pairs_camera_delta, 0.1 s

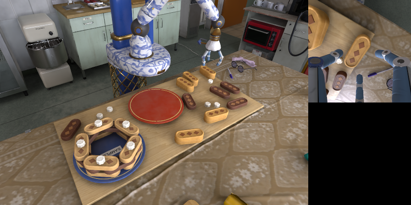R 362 -262 1296, 0 78 62, 86 -31 39, 85, tips 0 -52 146, 43 25 147, -43 25 147. Base. Camera 706, -1 -78 -62

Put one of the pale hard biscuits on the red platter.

position x=+1 y=+8 z=+8 rotation rx=+0.0 ry=+0.1 rz=-0.1 thumb thumb_x=+0 thumb_y=+2 thumb_z=+1 index index_x=+0 index_y=+0 index_z=+0 middle middle_x=+0 middle_y=+1 middle_z=+0 | base forward=+0 left=+0 turn_left=+0.0
